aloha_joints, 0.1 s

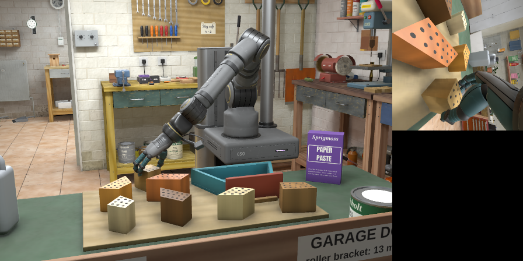R joints 3 42 -46 107 -32 20 47, 336 -392 916, -44 -23 -87, 46 -89 0, 55, tips 13 4 105, 18 73 106, 4 71 105. Torso joints 569. Base. Camera 1501 -549 1286, -95 25 -21, 25 97 -1
[0.044, 0.730, -0.810, 1.860, -0.565, 0.352, 0.812, 0.69, 0.013, 0.004, 0.105, 0.018, 0.073, 0.106, 0.004, 0.071, 0.105, 0.569, 0.000, 0.000, 0.000]

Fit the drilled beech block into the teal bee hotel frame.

[0.046, 0.740, -0.808, 1.860, -0.563, 0.343, 0.818, 0.61, 0.013, 0.006, 0.105, 0.018, 0.069, 0.106, 0.004, 0.066, 0.105, 0.569, 0.000, 0.000, 0.000]
